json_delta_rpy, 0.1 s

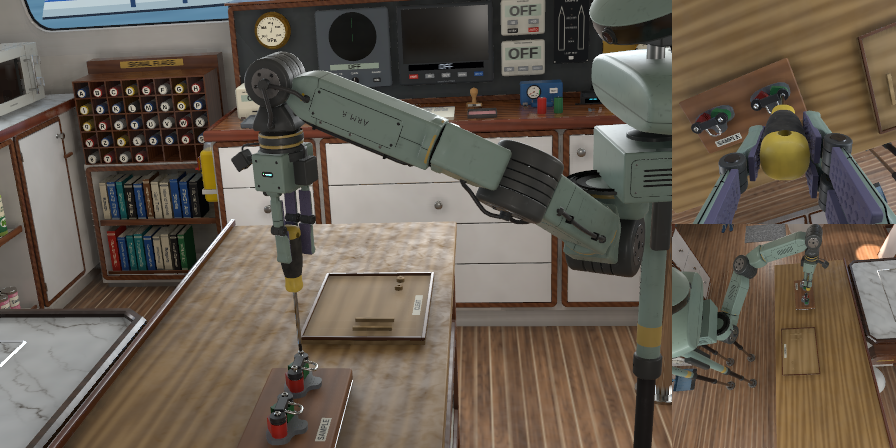R 727 189 246, -1 -1 -100, -47 -88 1, 31. Base. Camera 584 1419 685, 6 -95 -31, -100 -4 -7

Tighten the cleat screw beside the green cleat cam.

{"arm": {"position": {"x": -0.7, "y": 0.7, "z": 0.0}, "rotation": {"roll": 0.0, "pitch": 0.0, "yaw": -11.8}, "grip": 0.00}}
